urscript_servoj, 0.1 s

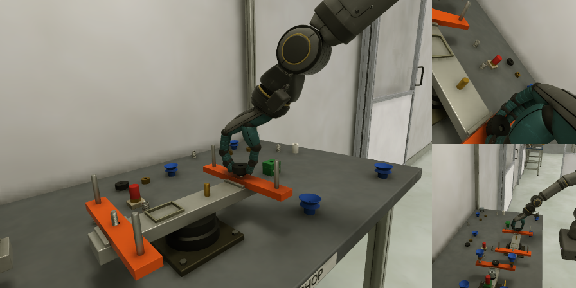R joints -4 4 10 123 2 16 -3, 468 119 97, -1 1 -100, 96 26 0, 23, tips 13 22 104, 17 57 105, 3 58 105. Torso joints 519. Base. Camera 159 423 247, 76 -61 -23, -64 -77 -6
servoj([-0.0641, 0.0768, 0.1814, 2.1547, 0.0336, 0.2710, -0.0518])
rq_move(181)
set_thumb([0.013, 0.022, 0.104])
set_index([0.017, 0.057, 0.105])
set_middle([0.003, 0.058, 0.105])
set_torso([0.519])
set_base([0.000, 0.000, 0.0000])

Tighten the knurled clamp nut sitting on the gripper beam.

servoj([-0.4941, 0.0851, -0.1567, 2.1433, -0.5922, 0.3656, 0.8620])
rq_move(228)
set_thumb([0.015, 0.036, 0.100])
set_index([0.017, 0.048, 0.103])
set_middle([0.004, 0.053, 0.104])
